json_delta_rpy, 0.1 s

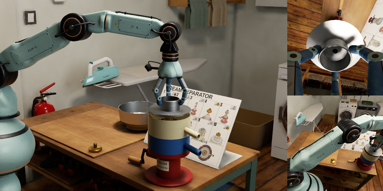R 382 -551 312, 0 0 -100, 97 -23 0, 70, tips 0 -43 147, 37 22 146, -38 22 146. Base. Camera -715 -1511 721, 68 68 -26, 71 -71 0

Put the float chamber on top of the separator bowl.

{"arm": {"position": {"x": 0.5, "y": 0.4, "z": -4.3}, "grip": 0.39}}
